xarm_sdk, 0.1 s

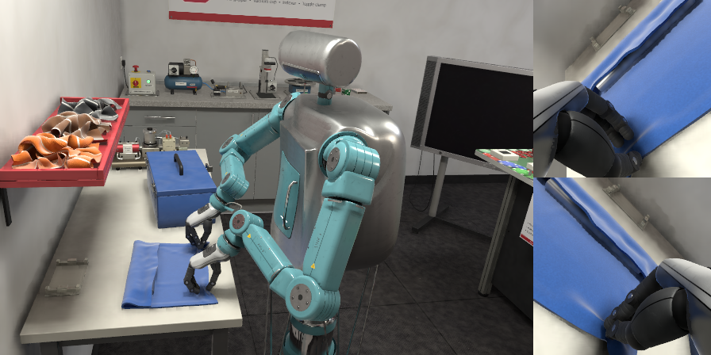R 355 -124 30, 1 0 -100, 100 -2 1, 0, tips 14 40 124, 21 44 123, 5 49 125. L 355 77 15, 2 0 -100, -100 1 -2, 16, tips 15 -32 123, 21 -62 124, 4 -64 124. Base. Camera 441 1133 768, -21 -91 -37, -98 20 6
right.set_servo_cartesian([355.3, -124.1, 29.7, 179.4, 0.2, 88.9])
right.set_gripper_position(0)
right.move_thumb(13.8, 40.4, 124.4)
right.move_index(21.4, 44.1, 123.4)
right.move_middle(4.5, 49.0, 125.3)
left.set_servo_cartesian([355.2, 77.1, 15.4, -179.1, 0.2, -90.4])
left.set_gripper_position(139)
left.move_thumb(15.4, -32.4, 122.9)
left.move_index(20.9, -62.4, 124.2)
left.move_middle(4.2, -63.6, 124.1)
base.move(0.0, 0.0, 0.0)

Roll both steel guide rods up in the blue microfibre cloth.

right.set_servo_cartesian([355.5, -124.1, 29.6, 179.4, 0.3, 88.9])
right.set_gripper_position(3)
right.move_thumb(17.3, 60.1, 116.3)
right.move_index(19.3, 34.8, 118.5)
right.move_middle(4.9, 42.6, 122.0)
left.set_servo_cartesian([358.3, 76.8, 13.4, -179.2, 0.2, -90.4])
left.set_gripper_position(91)
left.move_thumb(15.4, -35.8, 122.4)
left.move_index(20.8, -59.9, 123.8)
left.move_middle(4.2, -62.1, 123.9)
base.move(0.1, 0.0, 0.0)
